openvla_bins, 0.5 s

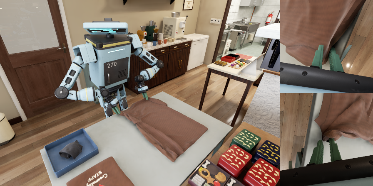R -186 167 1314, 49 82 30, 81 -30 -51, 16. L 63 57 1502, 34 94 10, -56 11 82, 16. Base. Camera 1649, 0 -86 -51

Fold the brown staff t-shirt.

125 120 125 128 128 128 65 126 120 126 128 128 128 65 128 128 128
